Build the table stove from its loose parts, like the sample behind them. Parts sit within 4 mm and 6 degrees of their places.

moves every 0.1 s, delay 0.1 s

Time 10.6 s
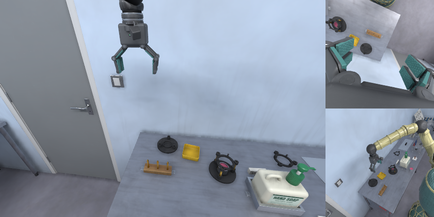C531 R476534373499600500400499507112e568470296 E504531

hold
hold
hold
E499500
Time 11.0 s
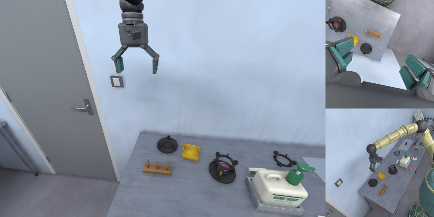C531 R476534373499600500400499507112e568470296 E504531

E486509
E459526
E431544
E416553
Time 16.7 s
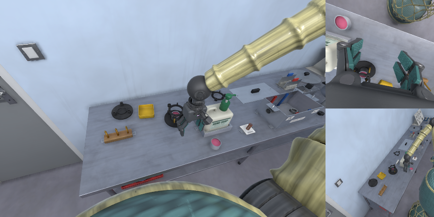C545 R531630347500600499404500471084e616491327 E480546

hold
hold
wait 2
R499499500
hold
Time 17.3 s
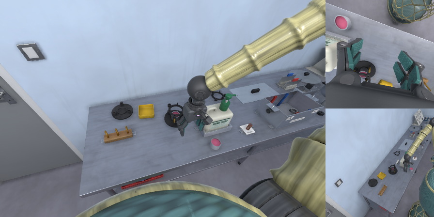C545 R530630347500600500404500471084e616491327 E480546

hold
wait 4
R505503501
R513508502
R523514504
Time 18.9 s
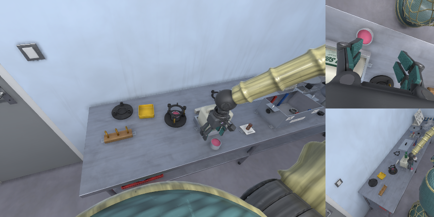C545 R566654355499600499404499471084e635504320 E480546

R530532506e479495520
R520531504e496513517
R513528502e505521515
R506521501
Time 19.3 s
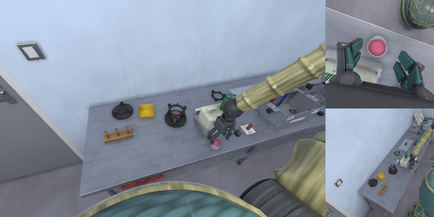C545 R576668357500600499404499471084e631507328 E480546

R500512500
R498505499
hold
hold
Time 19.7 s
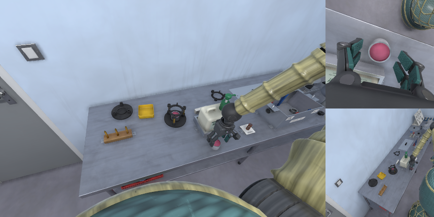C545 R576671357500600500404500471084e632511330 E480546

R500500500500501500500
hold
hold
R498505501
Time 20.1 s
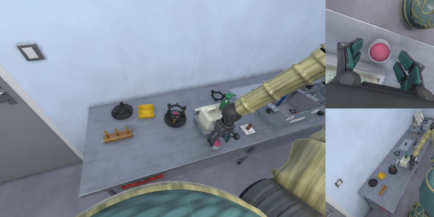C545 R576672357500600499404500472084e632511330 E480546

R498512502
R500515502
R500513501
hold
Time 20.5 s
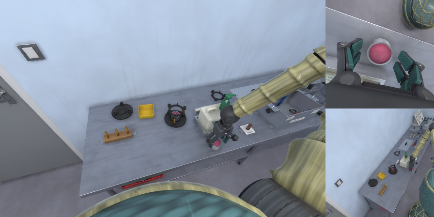C546 R576677357500600499404500472084e633516333 E480546

R499501499
hold
hold
hold
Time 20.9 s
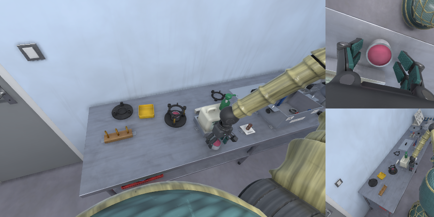C545 R576678358500600500404500472084e633517334 E480546

hold
R499499499500500500470
hold
hold
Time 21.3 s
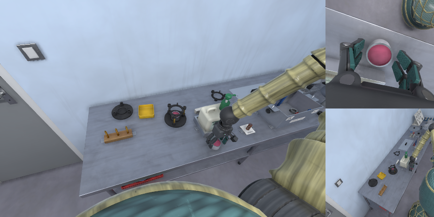C545 R576677357500600500404500472059e633517334 E480546

hold
hold
R500500500500500500493
R500497500500500500504
R500492500e500494494
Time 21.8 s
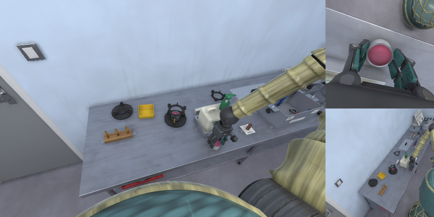C545 R576677357500600499404500472059e633516334 E480546

R496485498e498488492
R491477495e494481491
R481473493e490479494
R468475491e486484501
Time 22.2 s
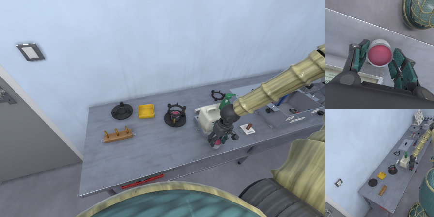C545 R574670356500600500404500472059e631509330 E480546

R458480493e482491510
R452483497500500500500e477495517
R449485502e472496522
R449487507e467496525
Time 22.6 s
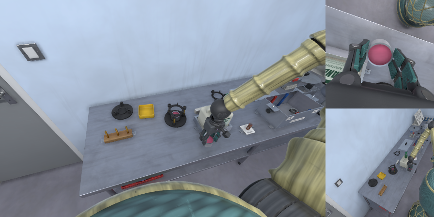C545 R555661354501600500404501472059e620505337 E480546

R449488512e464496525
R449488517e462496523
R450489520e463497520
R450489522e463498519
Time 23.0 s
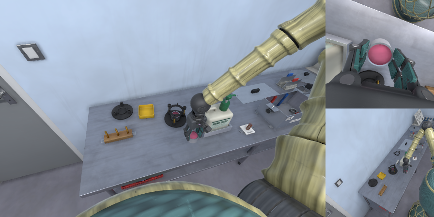C545 R534656360501600500404501472059e603503348 E480546

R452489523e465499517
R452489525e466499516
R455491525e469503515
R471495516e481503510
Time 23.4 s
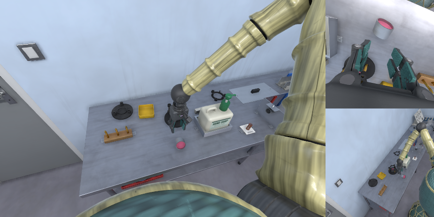C545 R513652369501600499404501472053e588503355 E480546

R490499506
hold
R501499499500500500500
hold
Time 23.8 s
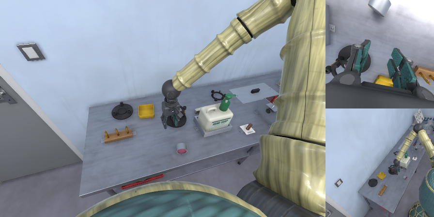C545 R508651372500600499404500472053e586504356 E480546

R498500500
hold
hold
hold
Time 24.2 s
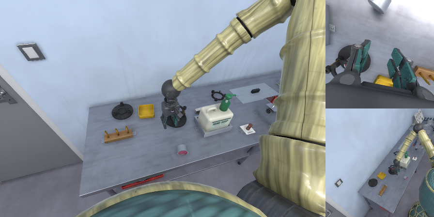C545 R508651372501600499404500472053e586503356 E480546

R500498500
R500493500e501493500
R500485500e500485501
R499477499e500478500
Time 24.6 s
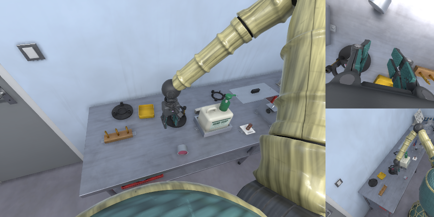C545 R508651372501600499404500472053e586502356 E480546

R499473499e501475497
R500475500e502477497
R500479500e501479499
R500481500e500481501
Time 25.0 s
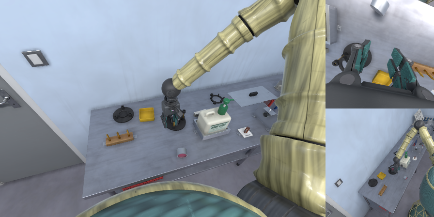C545 R508649372501600499404500472053e587501355 E480546

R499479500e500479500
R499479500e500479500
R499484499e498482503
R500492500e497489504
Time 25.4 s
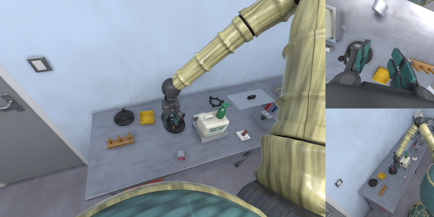C545 R508649372501600499404500472053e586502355 E480546

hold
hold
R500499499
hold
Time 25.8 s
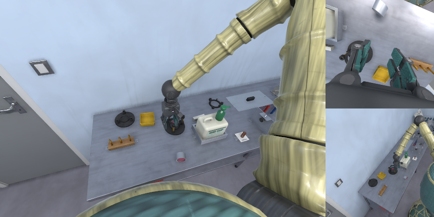C545 R508651372501600499404500472053e586504356 E480546

R499499499500500500533
R501504497
R504509493501501500500
R508517486503503500500
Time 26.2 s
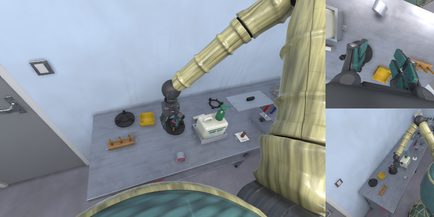C545 R509652371501600499404500472083e585503356 E480546

R511525480504504500500e482499506
R513531475505505500500e480506510
R515535473507507500500e486517515
R517536472508508499500e501533520
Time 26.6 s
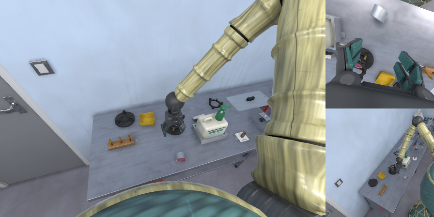C545 R514664363501600506402502479086e578507361 E480546

R517536472508508500500
R516535473508507500500
R514534474507507500500
R512530477506506500500
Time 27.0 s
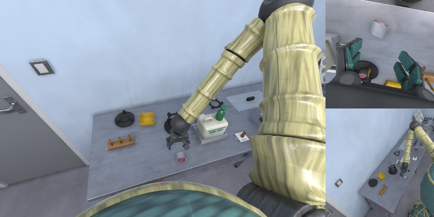C545 R521680350503598517401505490086e584529370 E480546

R510525480505504500500
R508517486503502500500
R505511491
R502505496500501500500
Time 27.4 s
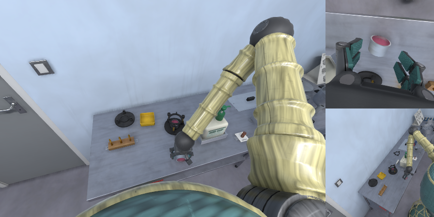C545 R525689343504597523400505496086e588543374 E480546

hold
hold
hold
hold
hold
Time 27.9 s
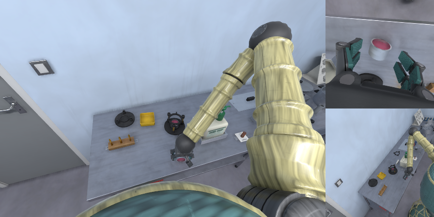C545 R526690343505597523400505497086e589544374 E480546

R501500499
hold
hold
hold
R500509499e496510503
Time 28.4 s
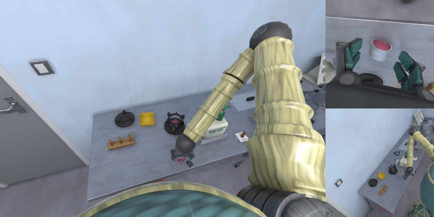C545 R526690343505597523400505497086e589544374 E480546

R500518497500501500500e495518507
R501523496e495525507
R500523496500501500500e496527506
R500519496e497521505
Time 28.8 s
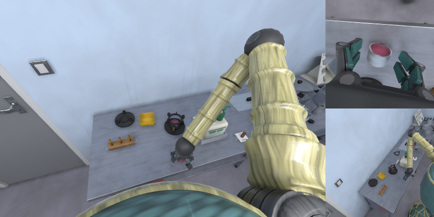C545 R526698341505597522400506498086e587553376 E480546

R500513498e499514503
R500506498e499508501
Re500503500
hold
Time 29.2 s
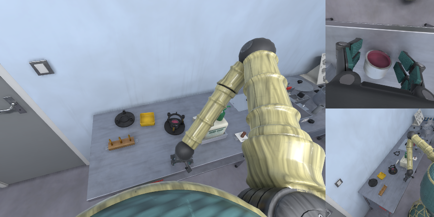C545 R526703341505597522400506498086e586557377 E480546

R500500500
R499500500500500500467
hold
hold
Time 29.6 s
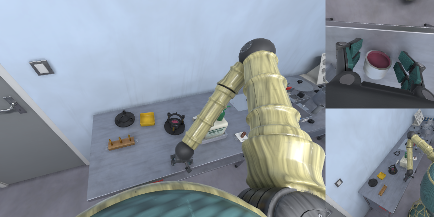C545 R526703341505597522400506498080e586558377 E480546

hold
hold
hold
R500499500500500500492
R500495500
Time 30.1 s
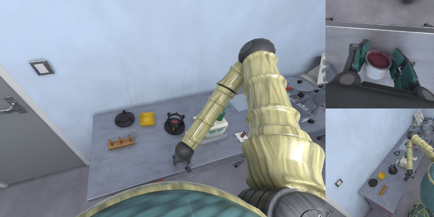C545 R526703341505597522400506498059e586557377 E480546

R499490501
R492486506
R483483512500498498500e476475502
R474481519498494494500
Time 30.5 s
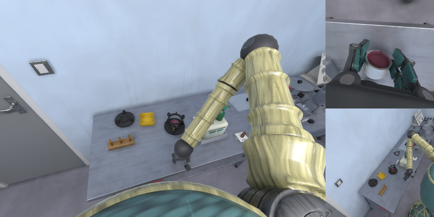C545 R523698343505597522400506497059e582551377 E480546

R468481524496490490500
R467482525495488487500
R468484524495488486500
R471485523495488487500e432469490
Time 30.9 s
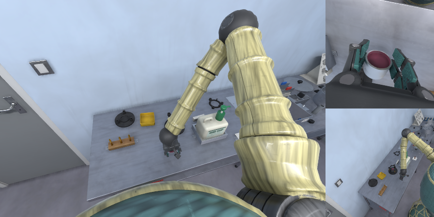C545 R510690353519597517405522480059e553533377 E480546

R473487522495487487500e444477490
R475488521495487487500e453485490
R476488520495487487500e459491491
R476489519495487487500e464496493
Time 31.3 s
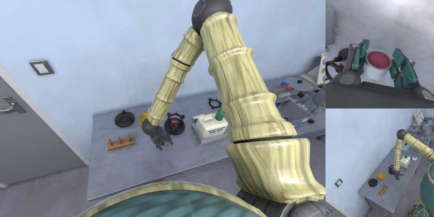C545 R499685362534593515416537460059e531525373 E480546

R477490518495487487500e467500494
R478490517495487487500e470503495
R479490517495487487500e472505495
R479491518495487487500e472506495
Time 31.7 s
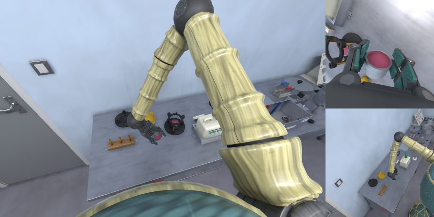C545 R489681370549586515434548442059e518526370 E480546

R479492518496487487500e471508495
R479491518496487487500
R480492517495487487500
R480492516495487487500
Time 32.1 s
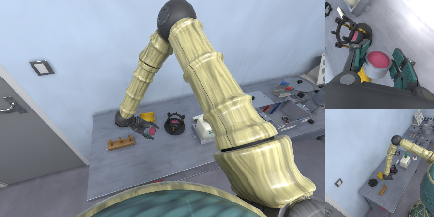C545 R480677378561577519457553427059e506530368 E480546

R479493517496487487500e473511493
R479493517496487487500
R479494517495487487500
R479494518495487487500
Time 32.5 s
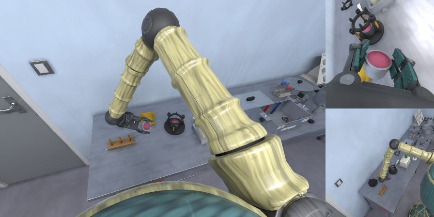C545 R471674385571566527482553417059e494535365 E480546

R479494517495487487500e474514491
R479495517496487487500e477514492
R478496518496487487500
R478496518495487487500
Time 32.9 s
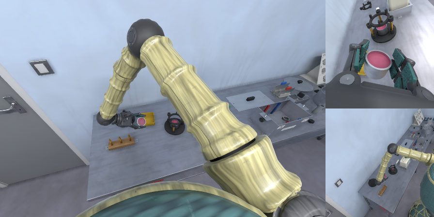C545 R462672393576554536508547412059e483541361 E480546

R477497518495487487500
R476497519495487488500e482518493
R476498519495487488500e492524501
R476499521496486487500e492524500
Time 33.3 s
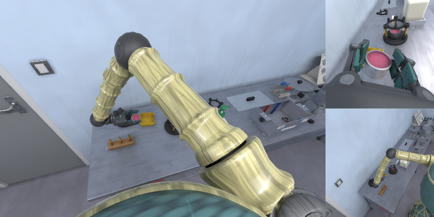C545 R452671401578543546533536413059e476549358 E480546

R476501521496486487500
R473502521495486487500
R470503521495486487500e485525493
R469506524495486487500e491532498
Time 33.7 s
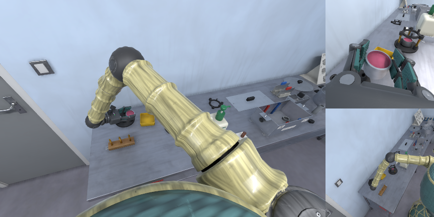C545 R440672411575532559555520419059e469559356 E480546

R470509527495487488500e488533495
R469514527496487488500e490537494
R468519523496488489500
R476524518497491493500e493543495
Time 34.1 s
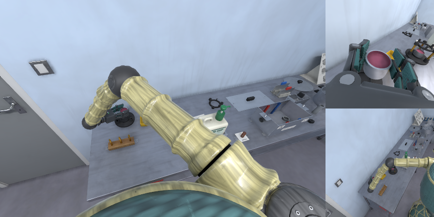C545 R427678421569523569570503429059e464576353 E480546

R484526513499495497500e497539495
R494523507500497499500e498529496
R498515502
R500506500
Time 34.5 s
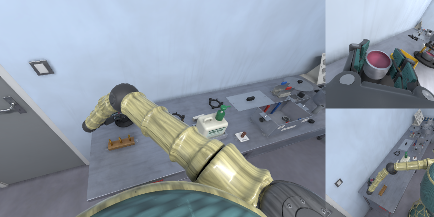C545 R423687425566522572574500432059e463589350 E480546

hold
hold
hold
R500500500
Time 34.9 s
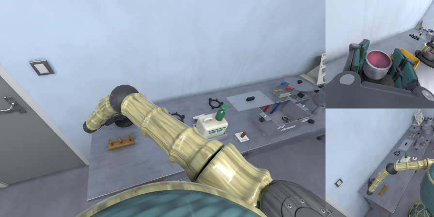C545 R423687425566522572574500432059e463589350 E480546

hold
R501503501
R503509503
R503514504e504517501
R502516502e508520503
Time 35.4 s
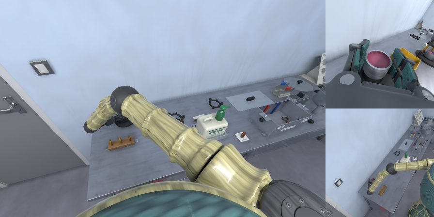C545 R423690426566522572574500432059e463593351 E480546

R501513501e507519503
R501510500
R500507500
R500507500
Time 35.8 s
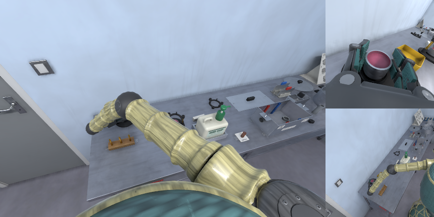C545 R424695426566522572574500432059e465599351 E480546

R500506500
hold
hold
R499500499500500500513
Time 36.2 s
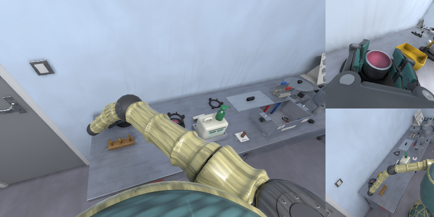C545 R424697427566522572574500432059e465601350 E480546

hold
hold
hold
R501499500
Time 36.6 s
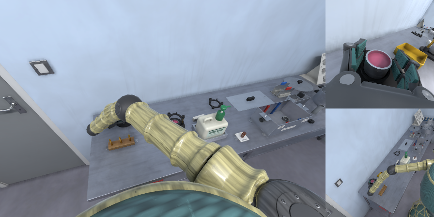C545 R424697426566522572574500432072e465601350 E480546

R501494500
R500489500
R500482498
R502479495499501502500
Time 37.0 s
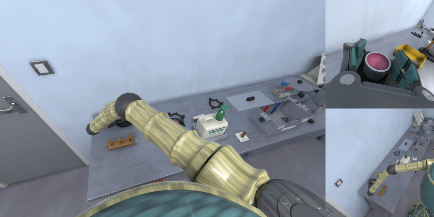C545 R424694426566522572574500432072e465596351 E480546

R505477489498504506500e510468514
R508479483497508510500
R509481481496510513500
R508483482495510515500
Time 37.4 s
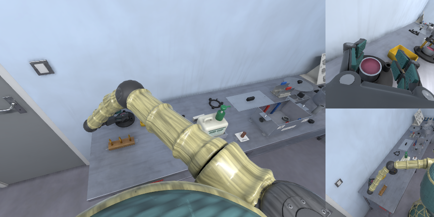C545 R426685421568531567569506428072e470581357 E480546

R507485482495510515500
R507486483495511515500e526475517
R507487484495511515500e529480518
R507488485495511515500
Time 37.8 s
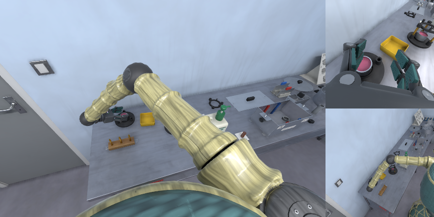C545 R429678413567551554555514418072e481570365 E480546

R506489485495510514500
R506489485495510514500
R506491485495511515500
R506490485495511515500e535488515
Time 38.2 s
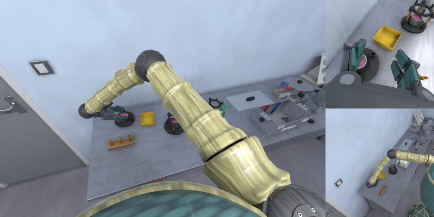C545 R431673407561568541539519410072e493561371 E480546

R507491485495510515500
R507493484495510515500
R507493483494510514500
R506493483494510514500e539496512
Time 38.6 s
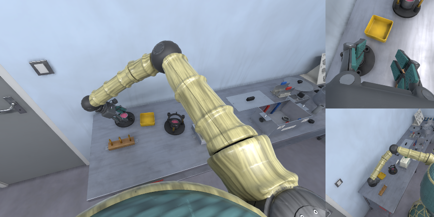C545 R434670400549582528521519404072e508557376 E480546

R506495483495510515500
R508497482495510515500
R508499481495510515500
R507500479495511515500e540503508
